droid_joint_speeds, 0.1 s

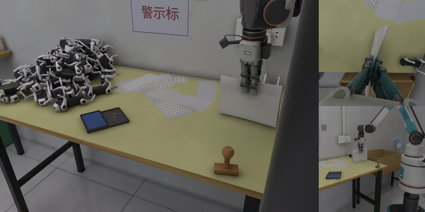R joints 19 30 140 -4 87 -55, 565 -207 125, 3 -9 -100, 59 -81 9, 2. Torso joints 56. Camera -78 297 487, 84 -27 -48, -32 -95 -3

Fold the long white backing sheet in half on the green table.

[-0.31, -0.04, 0.25, -0.70, -0.30, 0.99, 1.00, 0.000]
